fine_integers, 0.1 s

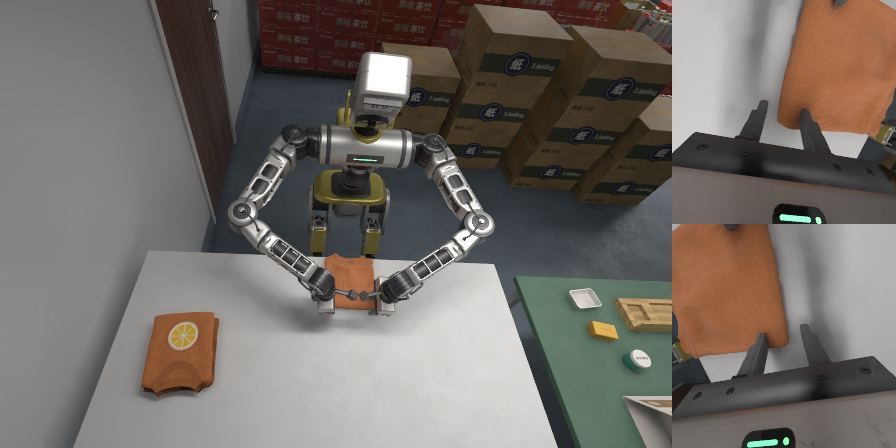R 446 -85 843, -13 21 -97, 99 -1 -14, 45. L 448 53 842, -14 -20 -97, -99 1 14, 44. Base. Camera 938 -182 1892, -62 9 -78, 2 99 10
44630,-8476,84268,-20656,-20215,-793,4483,44791,5305,84184,20564,-20395,651,4384,0,0,0

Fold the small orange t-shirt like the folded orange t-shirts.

44518,-8309,82868,-20657,-20220,-804,4483,44645,5344,82783,20629,-20302,790,4384,0,0,0
